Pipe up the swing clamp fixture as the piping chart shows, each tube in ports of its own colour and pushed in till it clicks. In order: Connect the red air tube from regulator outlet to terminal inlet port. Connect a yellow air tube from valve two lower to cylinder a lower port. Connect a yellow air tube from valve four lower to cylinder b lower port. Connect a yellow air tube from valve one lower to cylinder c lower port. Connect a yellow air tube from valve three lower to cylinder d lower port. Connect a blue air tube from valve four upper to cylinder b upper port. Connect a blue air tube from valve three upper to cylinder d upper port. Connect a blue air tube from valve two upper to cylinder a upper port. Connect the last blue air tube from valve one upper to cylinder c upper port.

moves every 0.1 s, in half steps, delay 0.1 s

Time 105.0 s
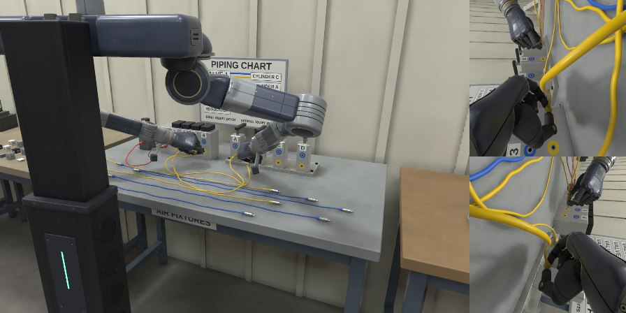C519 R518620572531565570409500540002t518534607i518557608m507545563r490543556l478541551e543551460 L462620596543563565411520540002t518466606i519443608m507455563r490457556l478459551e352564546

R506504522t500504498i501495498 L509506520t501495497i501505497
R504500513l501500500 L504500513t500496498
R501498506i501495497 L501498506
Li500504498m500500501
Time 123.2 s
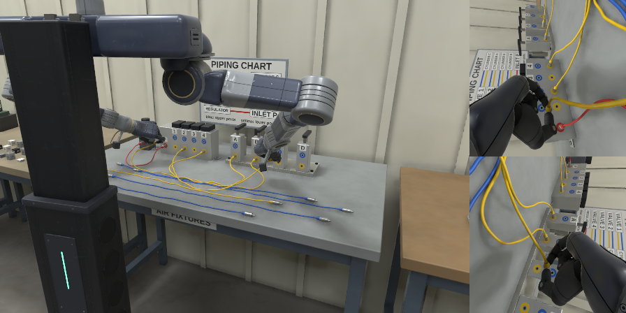C519 R537611553545564562419500559002t518534607i519557608m507545563r490543556l478542551e544541440 L419611606526566570403516521002t518466606i519443608m506455563r490457556l478459551e324548538

R509536533500470500500 L535538523503530492500
R511530532500476500500t501508496i501491495 L530532526503524492500
R511524532500482500500t500505498i500494497r499501499l500500499 L526526527502516495500t501494497i501508496
R510516531501490502500t500504498i500495497 L519514526501508497500t501497498i500505497l500499499
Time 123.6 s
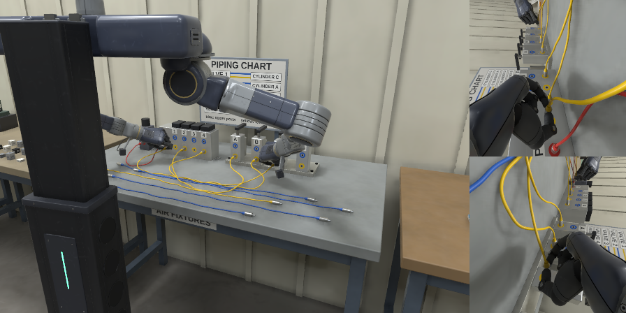C519 R539619561532564570409501541002t518534607i519557608m507545563r490543556l478542551e542552448 L428619611543563564411520540002t518466606i520443608m506455563r490457556l478459551e335557542

R510508526500496500500i501495497l501500500 L515506522501504497500i500504497
R506502517m500500501r500500501 L508502516t500497498
R502498510 L502500510r499500501l501501501
hold
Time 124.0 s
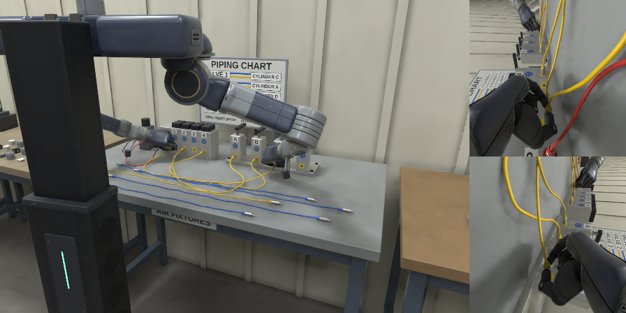C519 R541621566529565571407500538002t518534607i518557608m507545563r490543556l478542551e542553453 L431621616546562563412521543002t518466606i519442608m506455563r490457556l478458551e341558544

hold
R499498498 L499498498
hold
hold
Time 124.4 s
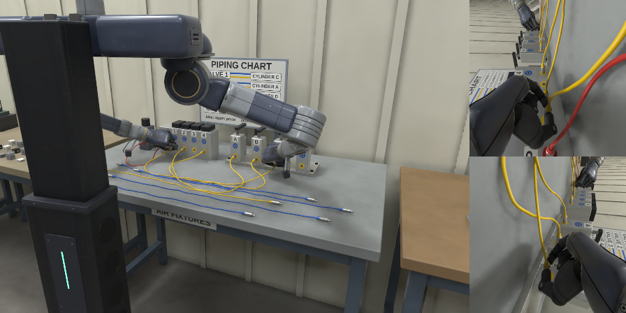C519 R541621567529565571407500538002t518534607i518557608m507545563r490543557l478542551e542553453 L431621616546562563412521543002t518466606i519442608m506455563r489457557l478459552e341558544

R500498500501500502500 L497498499501500502500
L496496502
R500498504 L500496504
R502498508 L503498505
